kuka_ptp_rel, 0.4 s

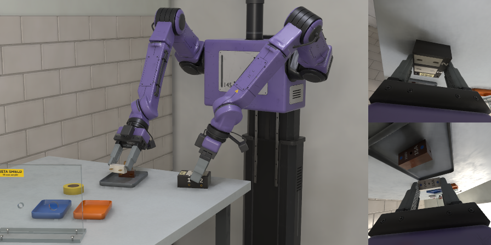R joints 126 -13 7 95 7 17 -10, 648 -117 56, 70 11 -71, -15 99 0, 49. L joints 123 16 25 99 -18 -22 -38, 538 91 34, 18 -37 -91, 90 43 0, 70. Torso joints 720. Camera 1996 1089 494, -80 -58 -17, -58 81 0

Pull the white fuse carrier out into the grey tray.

R: PTP_REL {A1 -3.63, A2 -0.14, A3 -0.50, A4 -1.70, A5 -0.91, A6 2.15, A7 -0.44}
R: GRIP(38.6)
L: GRIP(59.5)
